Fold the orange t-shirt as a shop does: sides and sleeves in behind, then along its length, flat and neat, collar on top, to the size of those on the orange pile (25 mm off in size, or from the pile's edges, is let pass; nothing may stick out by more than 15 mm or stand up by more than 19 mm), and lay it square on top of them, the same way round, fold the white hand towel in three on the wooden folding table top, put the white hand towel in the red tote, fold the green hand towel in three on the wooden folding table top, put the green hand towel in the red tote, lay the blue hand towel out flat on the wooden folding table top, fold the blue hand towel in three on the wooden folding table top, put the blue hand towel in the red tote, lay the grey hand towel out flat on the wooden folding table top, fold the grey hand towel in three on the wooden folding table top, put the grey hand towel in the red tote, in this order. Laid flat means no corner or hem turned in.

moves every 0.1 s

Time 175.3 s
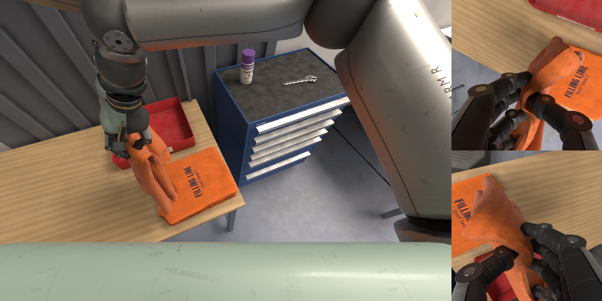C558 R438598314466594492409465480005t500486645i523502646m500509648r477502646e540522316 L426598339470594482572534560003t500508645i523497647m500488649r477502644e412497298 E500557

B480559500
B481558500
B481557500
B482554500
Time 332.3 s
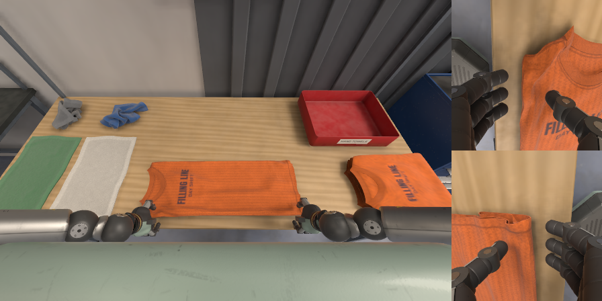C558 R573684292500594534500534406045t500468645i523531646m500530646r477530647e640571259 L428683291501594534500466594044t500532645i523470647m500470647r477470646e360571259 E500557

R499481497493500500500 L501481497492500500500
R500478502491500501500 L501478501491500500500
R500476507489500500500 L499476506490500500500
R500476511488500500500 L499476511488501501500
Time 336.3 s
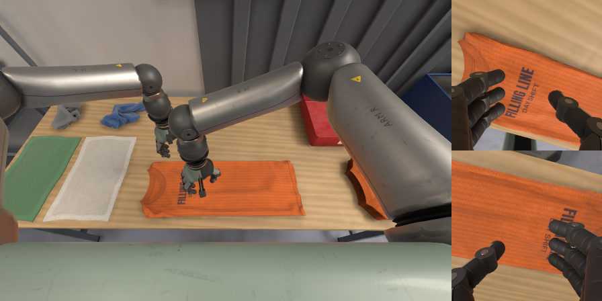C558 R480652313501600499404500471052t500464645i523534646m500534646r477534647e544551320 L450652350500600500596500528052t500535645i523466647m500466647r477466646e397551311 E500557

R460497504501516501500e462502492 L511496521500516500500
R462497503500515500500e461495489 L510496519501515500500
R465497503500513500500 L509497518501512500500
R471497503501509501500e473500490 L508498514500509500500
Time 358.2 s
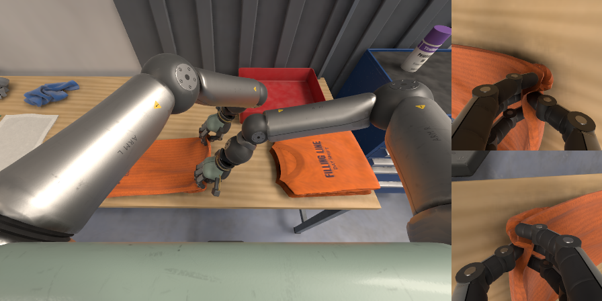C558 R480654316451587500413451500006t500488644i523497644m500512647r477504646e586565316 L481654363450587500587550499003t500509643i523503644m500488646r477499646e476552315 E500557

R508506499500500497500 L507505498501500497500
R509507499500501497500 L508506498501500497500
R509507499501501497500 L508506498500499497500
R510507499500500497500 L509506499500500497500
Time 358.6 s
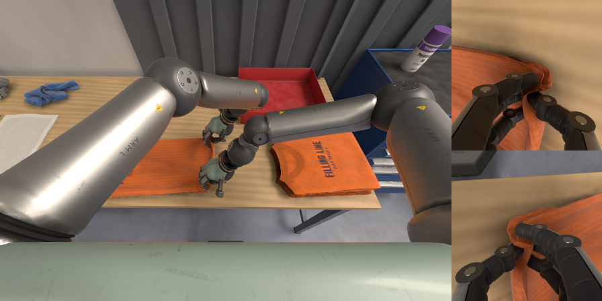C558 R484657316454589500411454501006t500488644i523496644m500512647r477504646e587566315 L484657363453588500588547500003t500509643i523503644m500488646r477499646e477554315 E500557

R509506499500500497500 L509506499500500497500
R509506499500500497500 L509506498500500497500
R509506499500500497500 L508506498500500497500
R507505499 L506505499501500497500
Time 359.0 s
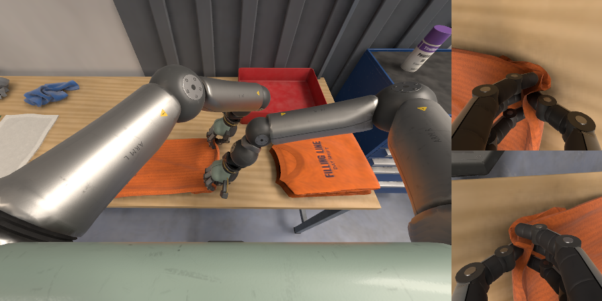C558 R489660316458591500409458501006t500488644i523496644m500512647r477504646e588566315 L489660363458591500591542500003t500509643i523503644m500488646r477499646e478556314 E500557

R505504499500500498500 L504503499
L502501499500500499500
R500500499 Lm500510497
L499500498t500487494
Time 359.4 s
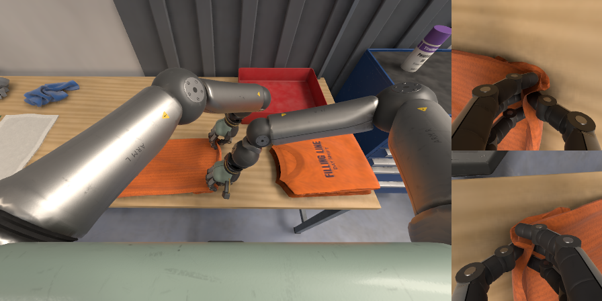C558 R490662316459591500409459501006t500488644i523496644m500512647r477504646e588566315 L490661363459591500591541500003t500509643i523503644m500488646r477499646e478557313 E500557

hold
Li500503498
Ri500498499r500492497
Rt500505497i500507501m500496497r500501499 L499500498t500496497i500494501m500503498r500498499
R499500500t500489500i500521503m500510499r500517501 L499500497t500513501i500479503m500489500r500481501
Rt500478501i500533502m500517499r500525500 Lt500524502i500468503m500482500r500475501
R499498500t500476502i500528502m500520500r500522500 L499498498t500526501i500472501m500479500r500478500
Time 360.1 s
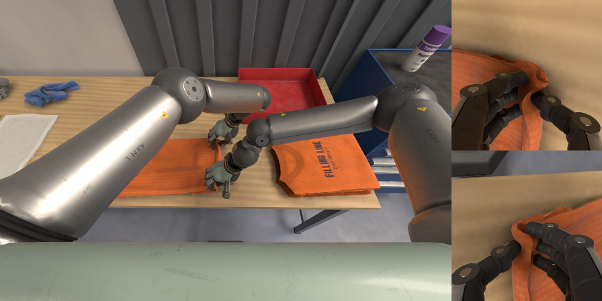C558 R490662316459591500409459501022t500481644i523514646m500520646r477517647e588566315 L490662362459591500591541500021t500518644i523486647m500480647r477485647e478557314 E500557

R500497499t500484501i500521500r500516500 L499497498500500499500t500518501i500481500m500487500r500482500
R501497499i500510500m500507500 L500497498t500509500i500490500
R502497499500500498500t500497500i500504500r500504500 L501496499500500498500t500503500
R503497499500500497500t500499500 L503496499500500497500i500498500
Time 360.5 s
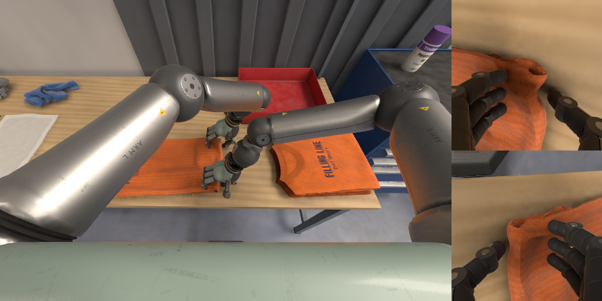C558 R491661316460592500408460501051t500465645i523533647m500533647r477533647e588565315 L491661362461592500592539500050t500535645i523468647m500467647r477468647e477556314 E500557

R504497499500500497500 L504496499500500496500
R505497499500500496500 L505497498500500496500
R506496499501500495500 L505496498500500496500
R507494499501500495500e493488504 L506494498500500495500
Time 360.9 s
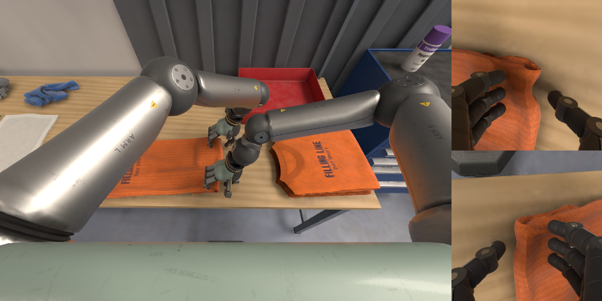C558 R493660316465594500406465501051t500465645i523533647m500533647r477533647e587563316 L494660362465594500594535499050t500535645i523467647m500467647r477467647e474553316 E500557

R506490499500500493500 L505490499500500493500
R503486499499500492500 L504485499500500492500
R500481499500500491500 L501481499500500491500
R497478498500500490500 L496478499500500490500
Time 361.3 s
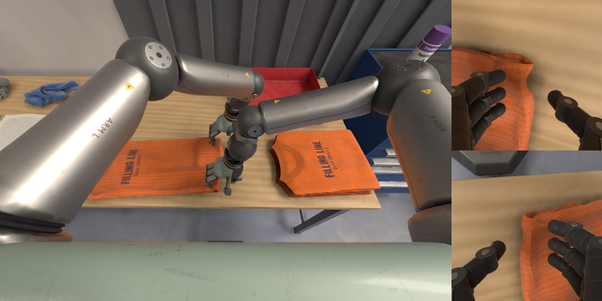C558 R496655316474597500403474501051t500465645i523533647m500533647r477533647e581556319 L496655362475597500597525499050t500535645i523467647m500467647r477467647e465546319 E500557

R484481498500500490500 L483480498500500490500
R470486499500500491500 L470485498500499491500
R463490499500500491500 L464490499500499491500
R463492499500500492500 L464492499500500491500
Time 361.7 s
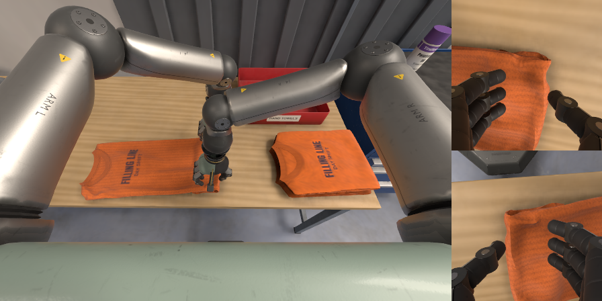C558 R488648316488599500401488501051t500465645i523533647m500533647r477533647e561550322 L488648362489599500599511500050t500535645i523467647m500467647r477467647e442538322 E500557

R465495498500500494500e450493498 L465495499500500494500
R466499498500500496500 L466499498500500497500
R466502499 L466503498500500498500
R466505499500500499500 L465505499499500498500
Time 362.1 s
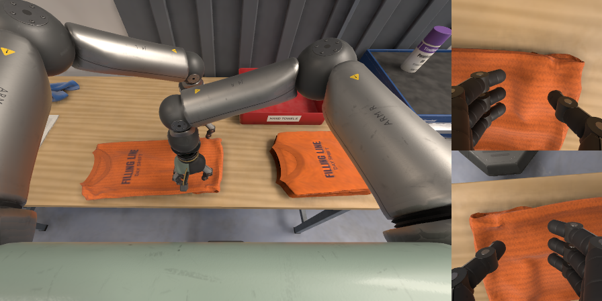C558 R471647316497600500400497501051t500465645i523533647m500533647r477533647e541549320 L471648362497600501600503500050t500535645i523467647m500467647r477467647e425536320 E500557

R467505499500499498500 L467505500500500498500
R469505499501499498500 L470505499500500498500e471509493
R474504499501500499500 L474504499e475514494
R479504499 L479503498500500499500e482510495
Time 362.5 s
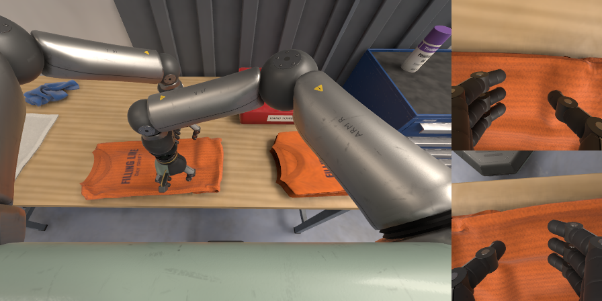C558 R458650316500600500400500500051t500465645i523533647m500533647r477533647e526551315 L458650362500600500600500500050t500535645i523467647m500467647r477467647e413539317 E500557

R489501499 L488501499e490506497
R498500498500500500500 Le499503500
hold
hold
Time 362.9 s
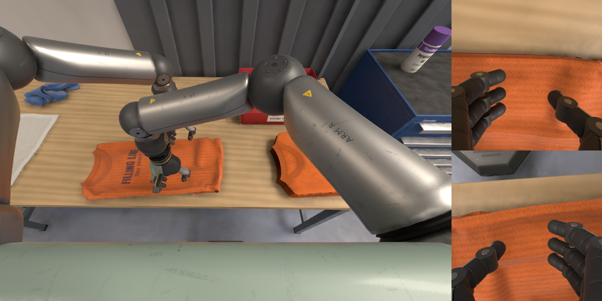C558 R455651316500600500400500500051t500465645i523533647m500533647r477533647e523552314 L455651362501600500600499500050t500535645i523467647m500467647r477467647e410540316 E500557

hold
R500499499
L501499499
L503499499
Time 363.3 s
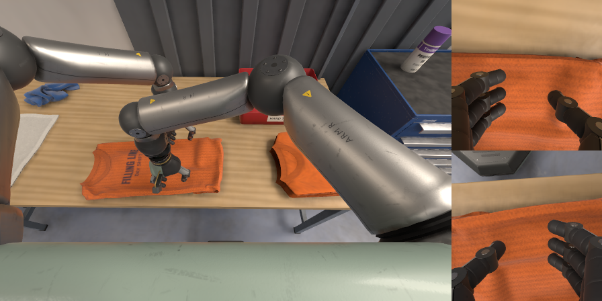C558 R455651316500600500400500500051t500465645i523533647m500533647r477533647e522552314 L455651362501600500600499500050t500535645i523467647m500467647r477467647e410540316 E500557

hold
hold
hold
hold
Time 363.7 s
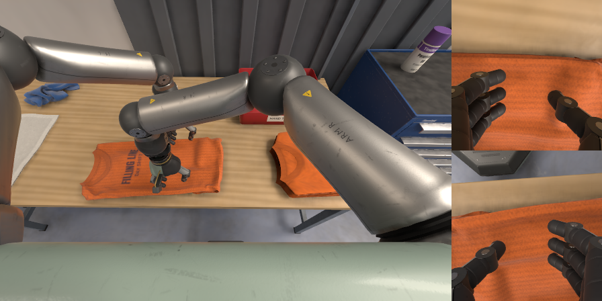C558 R455651316500600500400500500051t500465645i523533647m500533647r477533647e522552314 L455651362501600500600499500050t500535645i523467647m500467647r477467647e410540316 E500557

R500503499 L499503498
R500508499 L498507497
R499513499500499500500 L496512497500499501500
R499516499500498500500 L495516497500498501500
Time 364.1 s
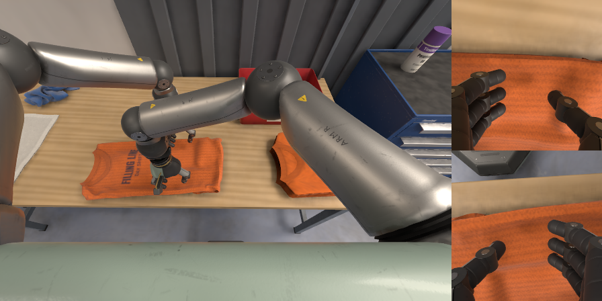C558 R454655316500600500400500499051t500465645i523533647m500533647r477533647e521554313 L454655362500600500600500501050t500535645i523467647m500467647r477467647e410542316 E500557

R499518498500498500500 L495518496500498500500
R498517499 L495517496500498500500
R498514498501499501500 L496513497
R500510499 L497509497500499500500
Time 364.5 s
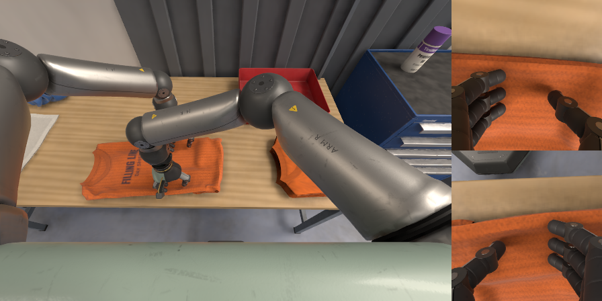C558 R453662316500600500400500498051t500465645i523533647m500533647r477533647e519559312 L452662361500600500600500503050t500535645i523467647m500467647r477467647e410546316 E500557

R501505499500499500500 L499504498
hold
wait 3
R502498499
hold
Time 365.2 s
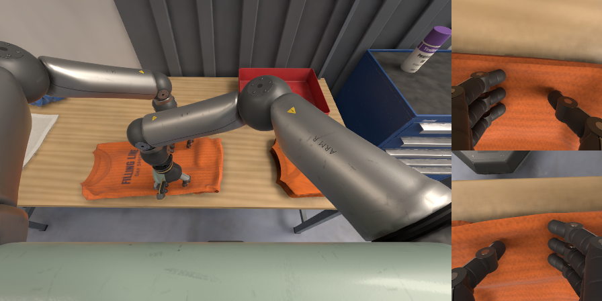C558 R453663316500600500400500497051t500465645i523533647m500533647r477533647e519560311 L451663361500600500600500503050t500535645i523467647m500467647r477467647e409547316 E500557

R502499499
hold
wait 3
R501500499 L501500499
R501501499 L501502499
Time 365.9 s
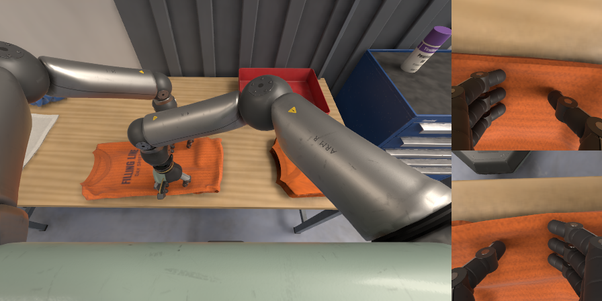C558 R453663316500600500400500497051t500465645i523533647m500533647r477533647e519560312 L451663361500600500600500504050t500535645i523467647m500467647r477467647e409547316 E500557

R501502499 L501502498
R501502499 L501502498
R501501499 L501502499
R501501499
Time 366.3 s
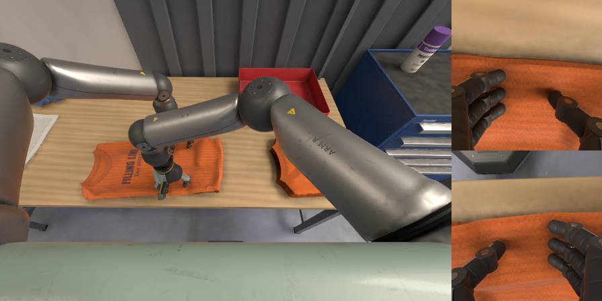C558 R453664316500600500400500497051t500465645i523533647m500533647r477533647e519560311 L451664361500600500600500504050t500535645i523467647m500467647r477467646e410548317 E500557

R501502499 L501501498
L500502499
R501501499
hold
Rt500501500
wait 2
Rt500503500i500497500m500497500r500497500 Lt500497500i500503500m500503500r500503500
R501502499t500505500i500495500m500495500r500495500 Lt500495500i500505500m500505500r500505500
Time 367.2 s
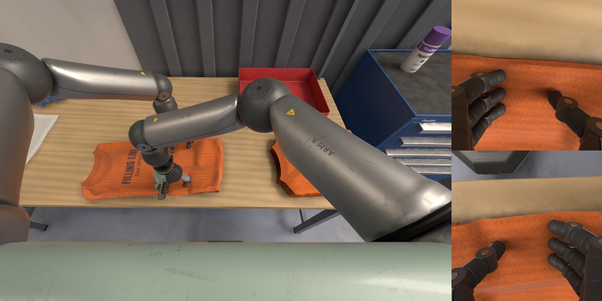C558 R453665316500600500400500497051t500465645i523533647m500533647r477533647e519561312 L451664361500600500600500504050t500535645i523467646m500467646r477467646e410548317 E500557

Rt500505500
R502501499t500505500i500495500m500495500r500495500 Lt500495500i500505500m500505500r500505500
Rt500505500i500495500m500495500r500495500 L502502498t500495500i500505500m500505500r500505500
Rt500506500i500495500m500495500r500495500 Lt500495500m500505500r500505500
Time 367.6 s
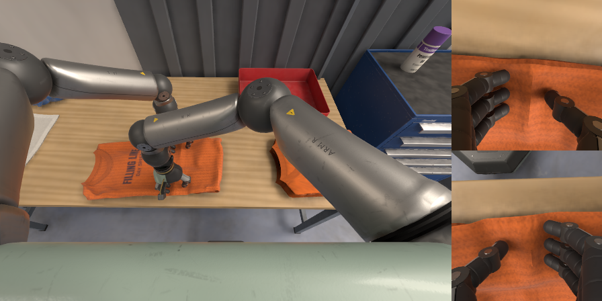C558 R453665316500600500400500497041t500469645i523528647m500528647r477527647e519561312 L451664361500600500600500504040t500530645i523472646m500473646r477473646e410548317 E500557

Ri500495500m500495500r500495500 Lt500495500i500505500m500505500r500505500
Rt500506500i500495500m500495500r500495500 Lt500494500m500505500r500505500
Rt500506500i500495500m500495500r500495500 Lt500494500i500504500m500505500r500504500
R501502499t500506500i500495500m500495500r500495500 Li500504500m500505500r500504500
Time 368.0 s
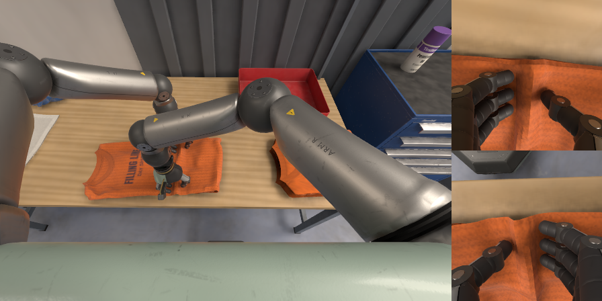C558 R453665316500600500400500497031t500474645i523522647m500522647r477522647e519561312 L451664361500600500600500504030t500525645i523477646m500478646r477478646e410548317 E500557

Rt500506500i500495500m500495500r500495500 Lt500494499i500504500m500505500r500504500
Rt500506500i500495500m500495500r500495500 Lt500494499i500504500m500505500r500504500
Rt500506500i500495500m500495500r500495500 Lt500494500i500504500m500505500r500504500
R502501499t500506500i500495500m500495500r500495500 Li500504500m500505500r500504500
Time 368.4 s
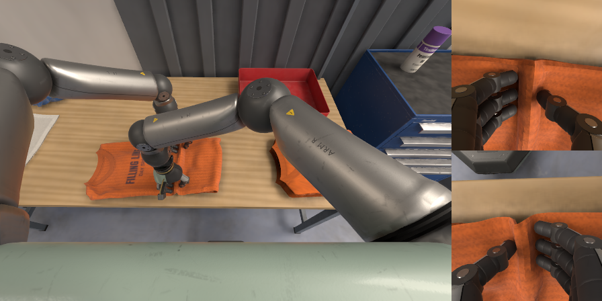C558 R453665316500600500400500497021t500479645i523517647m500517647r477517647e519561312 L451664361500600500600500504021t500520645i523481646m500482647r477482646e410548317 E500557

Rt500506500i500495500m500495500r500495500 Lt500495500i500504500m500505500r500504500
R501502499t500506500i500495500m500495500r500495500 Lt500494500i500504500m500505500r500504500
Rt500507500i500494500m500494500r500494500 Li500504501m500505500r500504501
Rt500502500i500494500m500494500r500494500 Lt500494499i500504500m500506499r500505500
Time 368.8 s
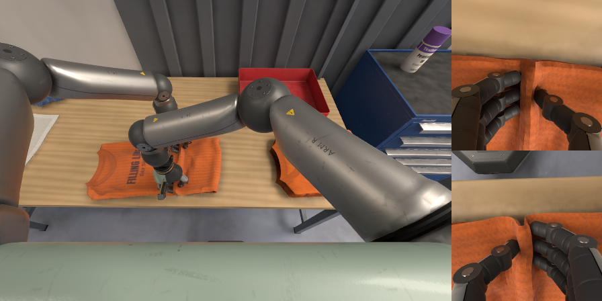C558 R453665316500600500400500497012t500483646i523512647m500513647r477513647e519561312 L451664361500600500600500504015t500517646i523484647m500485647r477485647e409548317 E500557

Rt500501499i500494499m500493499r500494499 Lt500499499i500505500m500506499r500505500
R501502499i500493499m500493499r500493499 L501502499i500506499m500507499r500506499
Ri500493499m500493499r500493499 Li500506500r500506500
R502501499m500493499 Li500505500m500506500r500506500
